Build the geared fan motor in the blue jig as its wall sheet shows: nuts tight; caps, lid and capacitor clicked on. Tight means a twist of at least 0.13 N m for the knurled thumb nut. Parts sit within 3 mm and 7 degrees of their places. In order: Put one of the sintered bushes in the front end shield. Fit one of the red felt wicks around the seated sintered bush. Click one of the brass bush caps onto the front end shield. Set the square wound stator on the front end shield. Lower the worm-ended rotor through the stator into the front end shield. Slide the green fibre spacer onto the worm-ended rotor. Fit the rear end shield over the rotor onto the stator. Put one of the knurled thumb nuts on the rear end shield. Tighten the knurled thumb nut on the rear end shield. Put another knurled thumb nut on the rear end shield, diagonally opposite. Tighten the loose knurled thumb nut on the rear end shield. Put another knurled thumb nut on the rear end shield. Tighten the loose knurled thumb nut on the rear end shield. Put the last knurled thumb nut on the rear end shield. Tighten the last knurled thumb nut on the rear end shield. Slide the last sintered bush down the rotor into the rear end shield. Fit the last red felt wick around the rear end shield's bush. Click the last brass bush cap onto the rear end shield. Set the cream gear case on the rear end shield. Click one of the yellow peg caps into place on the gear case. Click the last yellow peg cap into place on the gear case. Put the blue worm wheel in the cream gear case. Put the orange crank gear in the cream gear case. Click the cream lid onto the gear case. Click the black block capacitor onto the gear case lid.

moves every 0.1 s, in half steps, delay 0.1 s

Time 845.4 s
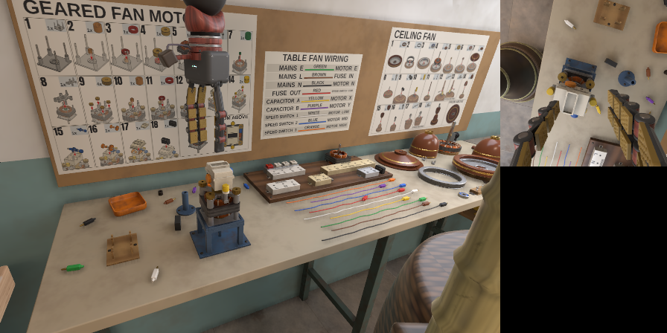C524 R478544394500600500428500569067e548421336

R445514520501420503500
R448522519501424503500
R452538518501432503500
R464572514501448503500
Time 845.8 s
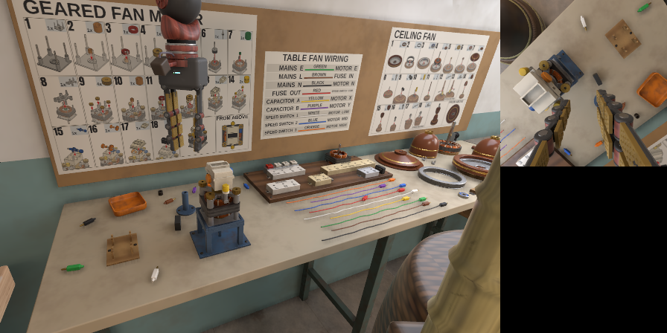C524 R466549399501600500402501519034e539428342

R476602509501464503500
R486622504502476501500
R489626503502482501500
R491624501501486503500
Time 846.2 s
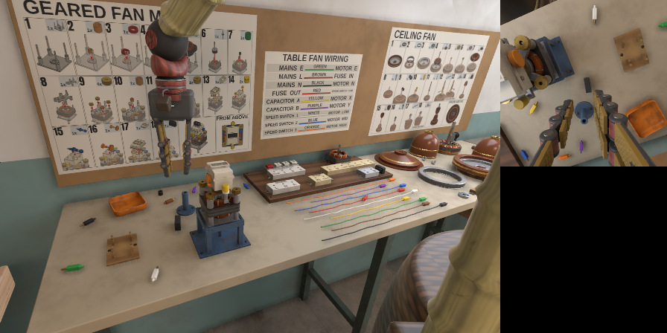C524 R459568402501600499401501489030e529441348

R493616502501488503500
R497586501501492503500
R500554500501496503500
R503522499503498503500
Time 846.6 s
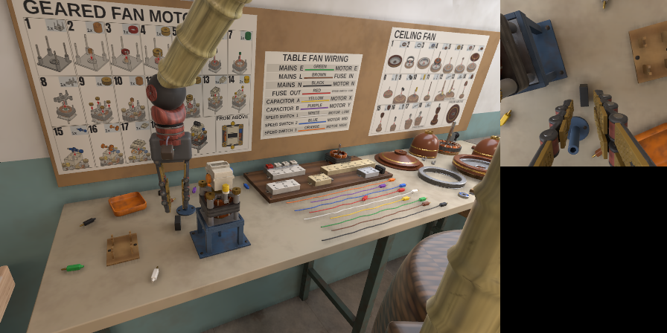C524 R457593403501600499402501479030e521455353

hold
hold
hold
R501504498
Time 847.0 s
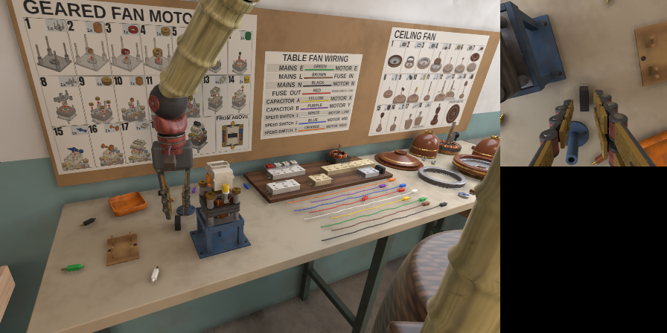C524 R457596403500600500402500478030e521456354

R501512498500502500500
R501524498
R501528498
R503526497
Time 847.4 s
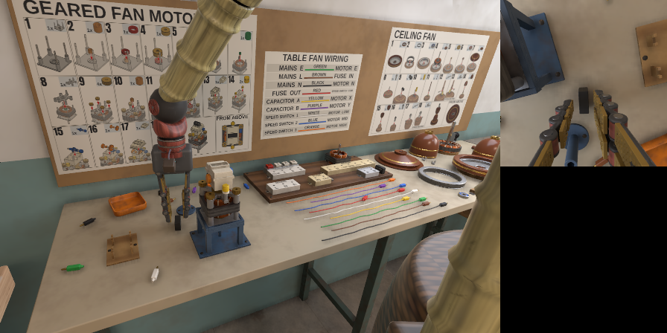C524 R457599403500600500402500479030e520459354

R503514497
hold
R503498499
R501496498500500500470
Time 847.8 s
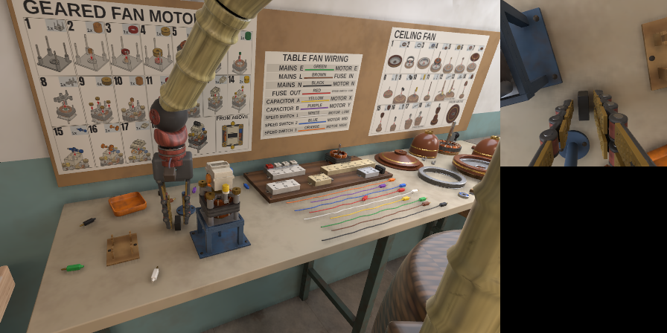C524 R457603403500600500402500479030e519461355

hold
hold
hold
hold
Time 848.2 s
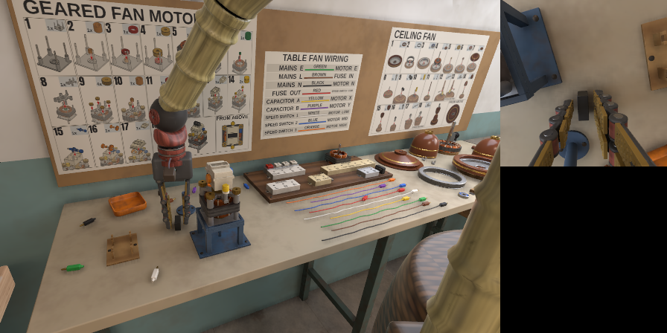C524 R457603403500600500402500479030e519461355

hold
R503496499
hold
hold
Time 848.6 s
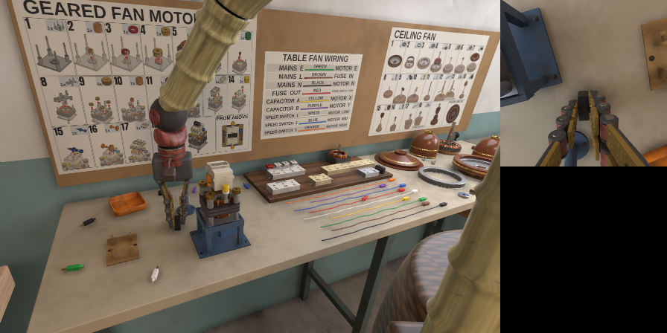C524 R457603403500600500402500479014e519461355

hold
hold
hold
R503482497
